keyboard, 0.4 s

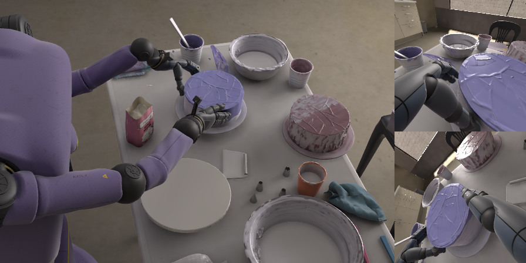R 54 1194 1244, -28 20 94, 84 53 13, 30, tips 51 88 64, 26 133 80, 7 133 80. L 25 1234 1375, 49 75 -44, -52 -15 -84, 83, tips 16 11 104, 26 -94 106, 7 -94 106. Camera 1326, 3 73 69, 100 -4 0

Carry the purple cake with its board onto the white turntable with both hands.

R> r1 x16 index 0 -1 2 middle 0 -2 3 L> a1 r1 x8 index 0 2 0
